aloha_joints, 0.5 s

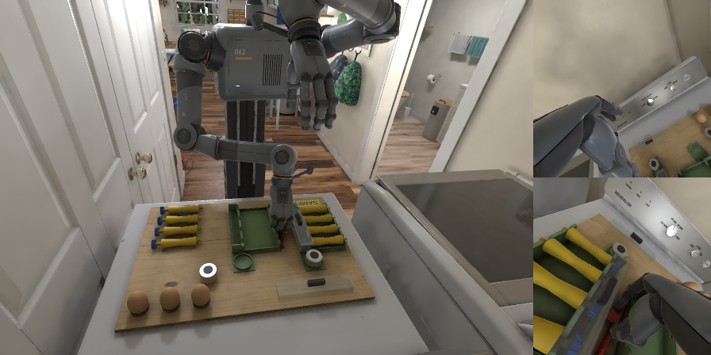R joints 25 14 -53 92 4 -90 71, 510 -11 956, -22 -1 -97, 95 -24 -22, 13, tips 17 26 124, 25 67 125, 6 44 75, -13 40 67. L joints 102 42 -70 79 -106 82 -120, 605 -37 1359, 0 0 -100, -100 0 0, 96, tips 17 13 122, 29 -106 123, 6 -107 125, -18 -107 121. Torso joints 852. Base. Camera 1093 -257 1546, -80 25 -55, 27 96 5
[1.782, 0.734, -1.230, 1.382, -1.846, 1.438, -2.097, 1.00, 0.017, 0.013, 0.122, 0.029, -0.106, 0.123, 0.006, -0.107, 0.125, -0.018, -0.107, 0.121, 0.441, 0.242, -0.931, 1.603, 0.071, -1.568, 1.241, 0.14, 0.017, 0.026, 0.124, 0.025, 0.067, 0.125, 0.006, 0.044, 0.075, -0.013, 0.040, 0.067, 0.852, 0.000, 0.000, 0.000]

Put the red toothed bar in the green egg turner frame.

[1.782, 0.734, -1.230, 1.383, -1.846, 1.438, -2.096, 1.00, 0.017, 0.013, 0.122, 0.029, -0.106, 0.123, 0.006, -0.107, 0.125, -0.018, -0.107, 0.121, 0.475, 0.219, -0.959, 1.556, 0.043, -1.647, 1.247, 0.14, 0.016, 0.025, 0.124, 0.026, 0.068, 0.125, 0.006, 0.044, 0.074, -0.013, 0.040, 0.067, 0.852, 0.000, 0.000, 0.000]
